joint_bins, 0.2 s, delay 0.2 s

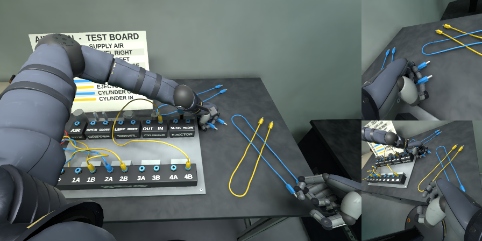R joints 26 73 -33 128 113 -60 34, 328 -151 126, -60 61 -52, 80 48 -35, 13, tips 17 27 107, 18 67 107, 6 43 75, -10 40 66, -21 39 59. L joints 94 41 -122 100 -127 29 -109, 569 122 -16, -6 -20 -98, -95 30 0, 5, tips 18 -32 106, 18 -60 108, 6 -44 74, -10 -40 66, -22 -39 60. Torso joints 680. Base. Head 26 49. Camera 120 34 527, 59 29 -75, 44 -90 0

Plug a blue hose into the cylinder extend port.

128 128 128 128 128 128 128 34 128 128 128 128 128 128 128 128 128 128 128 128 128 128 128 128 128 128 127 128 128 128 0 128 123 125 129 133 124 128 128 126 128 128 127 129 128 126 128 128 128 128 128 128
